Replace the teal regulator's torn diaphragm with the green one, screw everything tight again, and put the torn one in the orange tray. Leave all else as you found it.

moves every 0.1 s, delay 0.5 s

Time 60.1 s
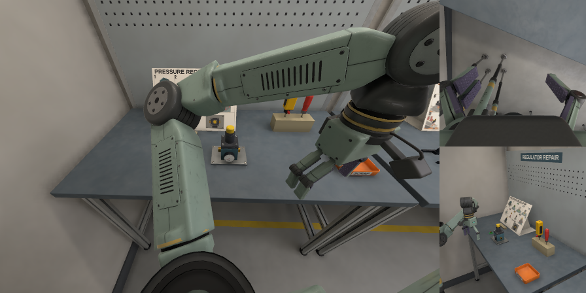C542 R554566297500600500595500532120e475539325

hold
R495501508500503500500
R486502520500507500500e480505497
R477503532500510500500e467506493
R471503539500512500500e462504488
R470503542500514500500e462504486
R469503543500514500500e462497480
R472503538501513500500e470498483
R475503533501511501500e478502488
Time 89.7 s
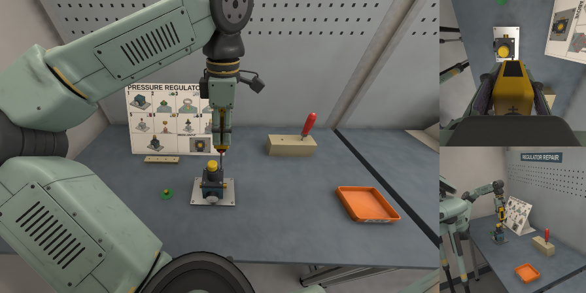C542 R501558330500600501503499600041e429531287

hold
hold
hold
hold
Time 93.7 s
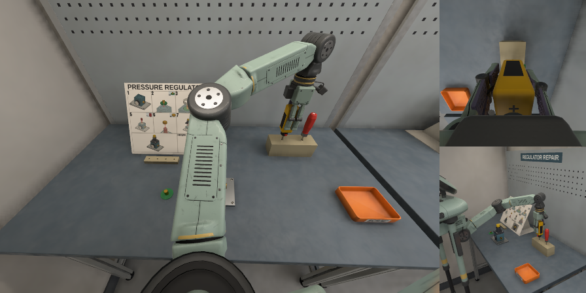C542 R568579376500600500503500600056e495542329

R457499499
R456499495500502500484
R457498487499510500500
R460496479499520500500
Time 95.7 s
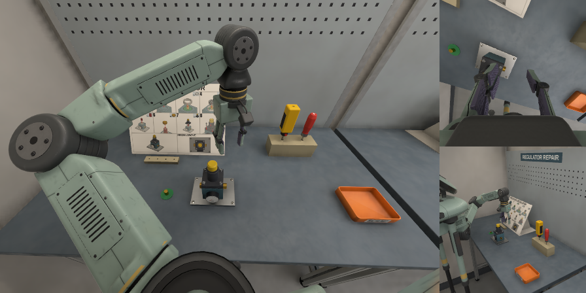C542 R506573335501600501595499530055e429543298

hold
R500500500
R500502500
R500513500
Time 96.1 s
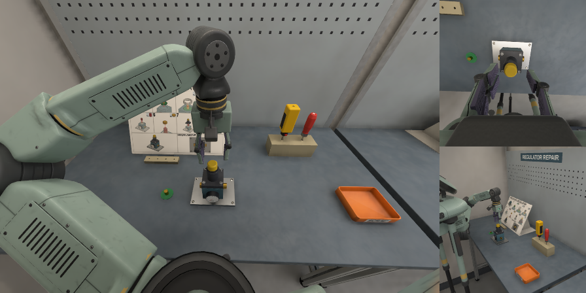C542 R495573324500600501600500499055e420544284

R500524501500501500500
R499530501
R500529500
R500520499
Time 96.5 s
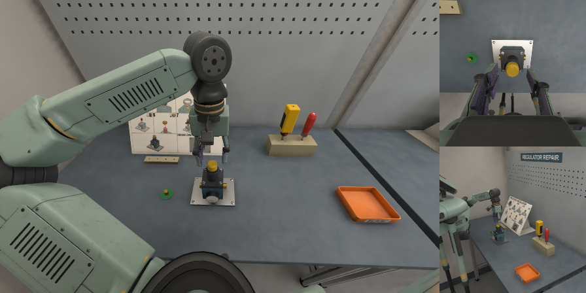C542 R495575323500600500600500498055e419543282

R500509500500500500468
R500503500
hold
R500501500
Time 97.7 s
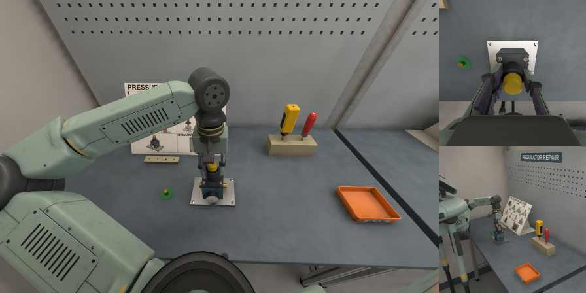C542 R495589323500600500600500497037e417551283

R473497482e485502466
R462509474e479505446
R456515470e480504430
R455517470e486504426
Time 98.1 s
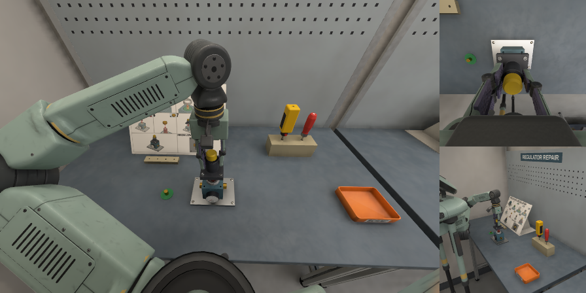C542 R494575323500600500600500497037e419544283

R457522471e492506426
R460529473e495514435
R467538478e498517444
R475545483e501517454
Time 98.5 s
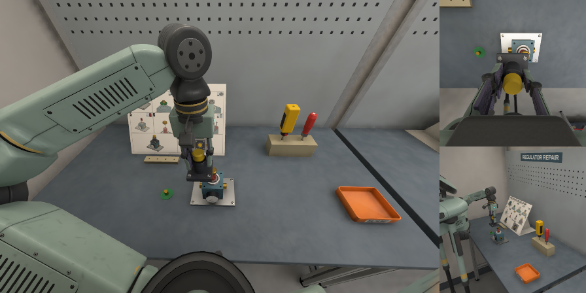C542 R484572316500600500600500497037e414544269

R485546489e500518470
R492542494e498520485
R497532499
R499522500
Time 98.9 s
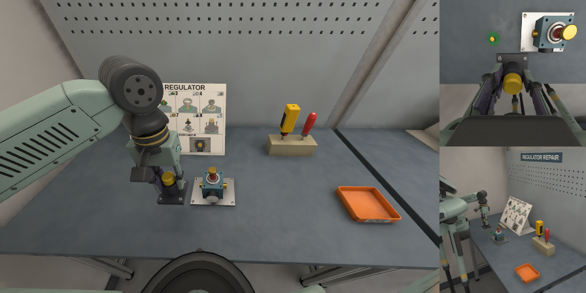C542 R466582305501600500600499497037e410548240

R500512500
R500506499500500501519
R500501500
hold
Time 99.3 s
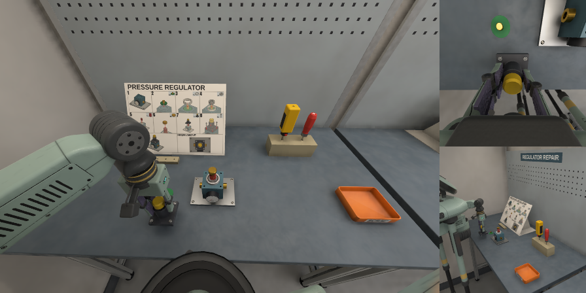C542 R459600299501600500600499497037e409556226

R500499500
hold
hold
hold
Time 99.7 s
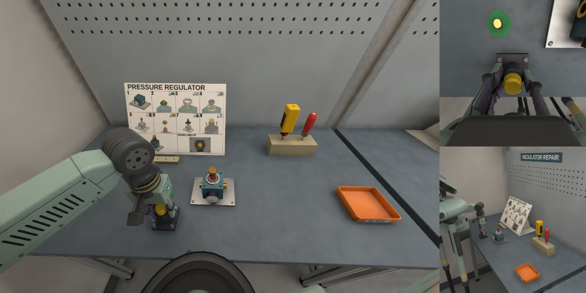C542 R459607299500600500600500497038e408560226

R500488500
R500476500
R500467500
R501466501500500499504e504483501
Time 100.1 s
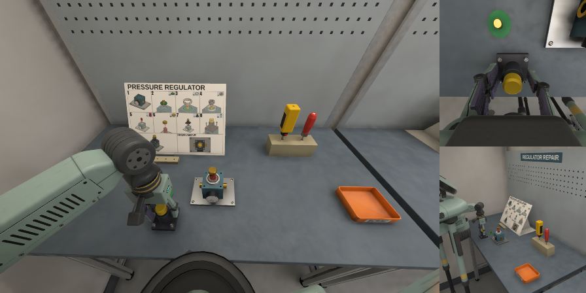C542 R459607299500600500600500497056e408559226

R504469503
R510474507
R521478514
R531480521e507468536
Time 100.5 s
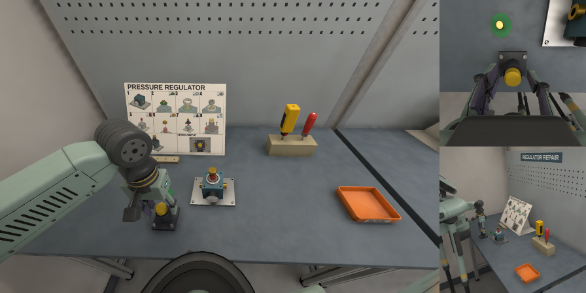C542 R459600299499600500600501497056e409557226

R537482525e511465541
R539484527e509475550
R540487527e507488558
R541491528e508498564
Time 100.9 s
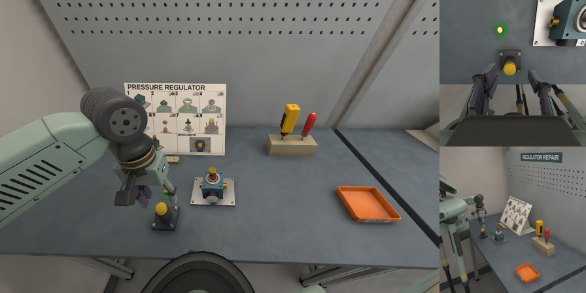C542 R462588301500600500600500497060e410550229

R540494527e511500561
R535498523e512505554
R525506516e509506538
R513513509e504506519
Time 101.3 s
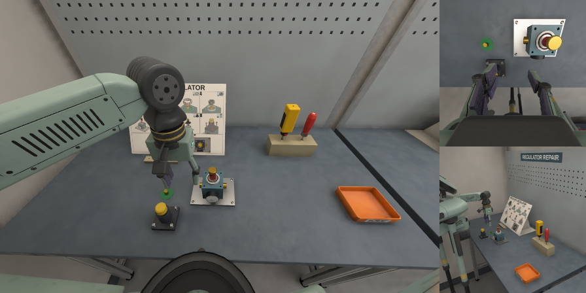C542 R477580312500600499600500497060e414537246

R504510503e500503505
Re499502500
hold
R500500500
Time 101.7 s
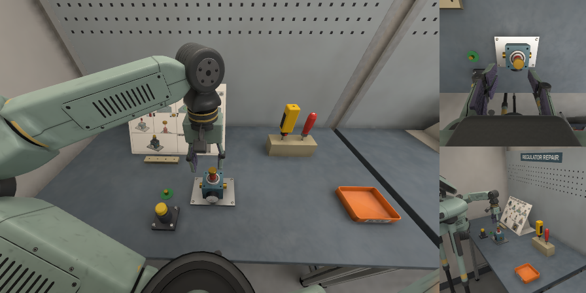C542 R493578322500600499600500497060e418536271

R500502500
R500513500
R500524501
R500530500
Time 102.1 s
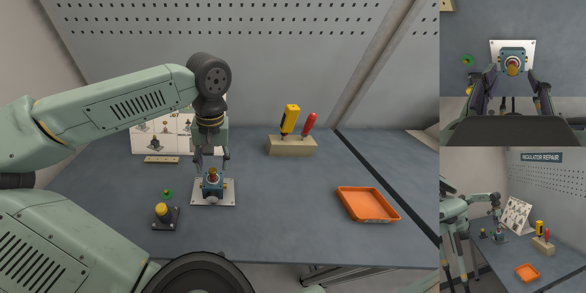C542 R495582323500600500600500497060e419538276

R500528500
R500519500
R500510500501500500477
hold
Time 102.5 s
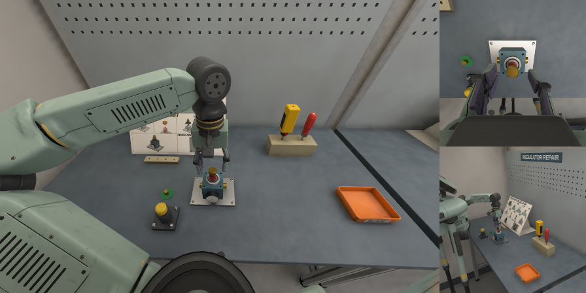C542 R495585323500600500600500497060e419539276

R500502500
hold
hold
hold
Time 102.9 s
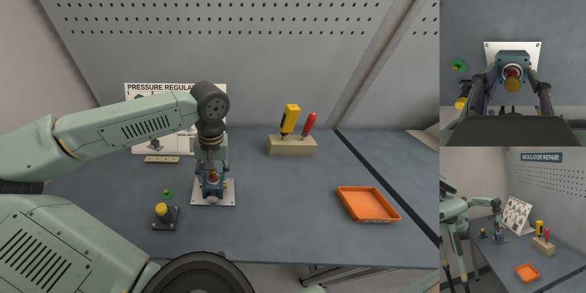C542 R495595323500600500600500497060e417544278

hold
R500500500500499500495
hold
hold
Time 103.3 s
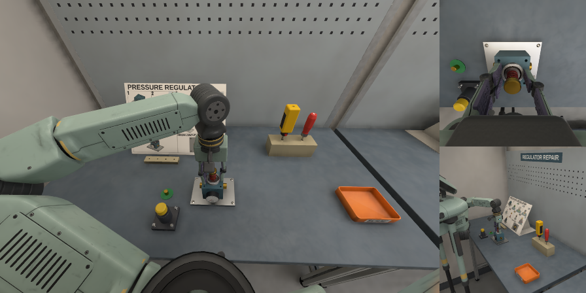C542 R495596323500600500600500497042e417544278

R500487500
R500474500
R500465499e506485497
R499466500e507484496
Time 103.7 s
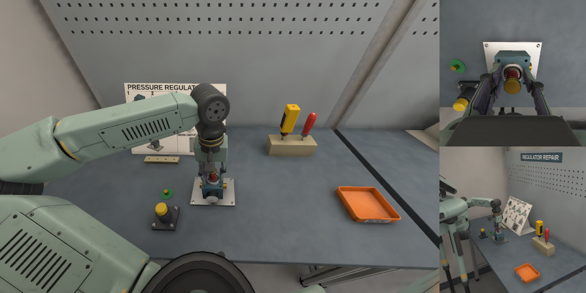C542 R495596323500600500600500498042e417544278

R494473503
R487481508
R475495515
R465508521
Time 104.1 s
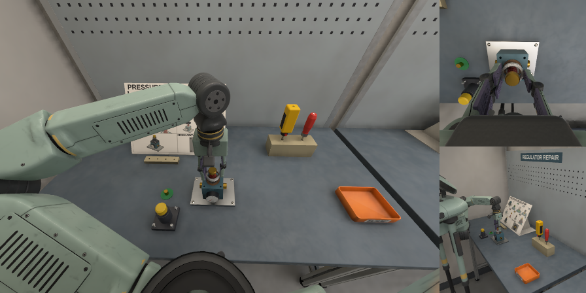C542 R495589323500600501600500498042e418542277

R459517523
R458520524
R460526522e490520492
R465532520e491520493
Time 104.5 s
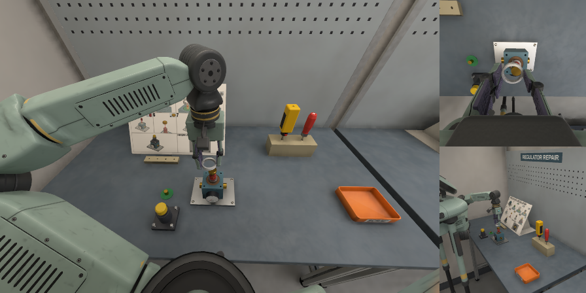C542 R491579326500600500600500497042e419538275

R472540516e492522495
R479545513
R487545508
R494539503
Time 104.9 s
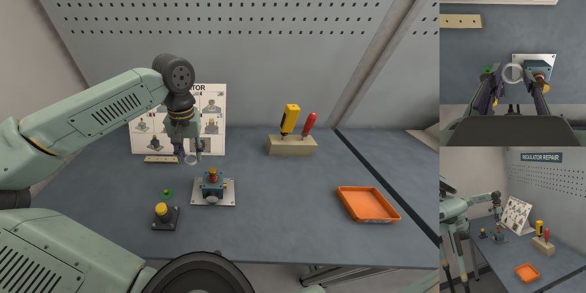C542 R474585335501600500600499498042e414547273

R498529501
R500519500
R501510500
R501505500500500500518
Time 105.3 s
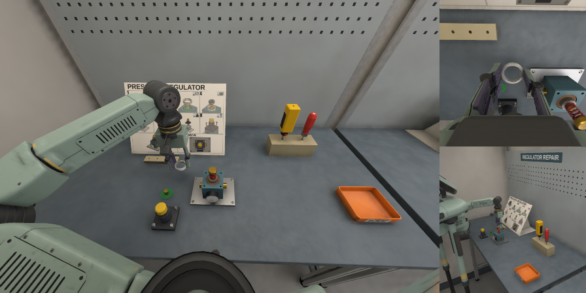C542 R463602341501600500600499498042e410556270

hold
R500499500
hold
hold
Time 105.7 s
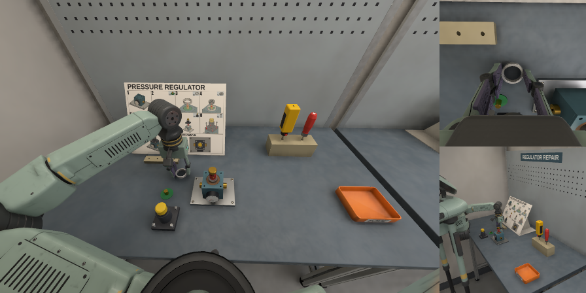C542 R463613342500600500600500498042e409563270

hold
R500492500
R500481500500500500486
R500465500
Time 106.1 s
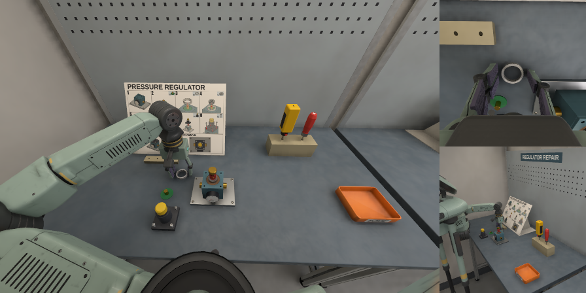C542 R463614342500600500600500498060e409563270

R501453499
R507447496
R516451491
R527459485
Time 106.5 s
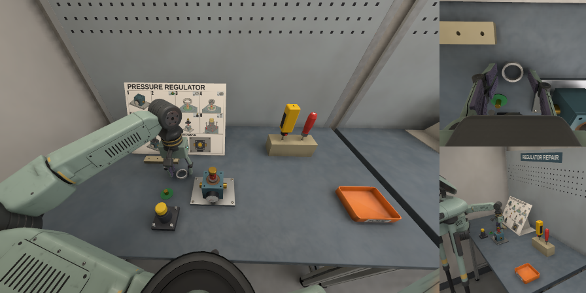C542 R463611342500600500600500498060e409563270

R536468480
R542477476e512475506
R544484474
R544491475
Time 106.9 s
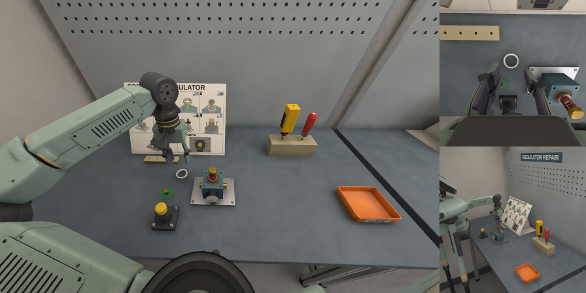C542 R465592341500600500600500498046e411554270

R541497477
R529506483
R516512490
R506511496
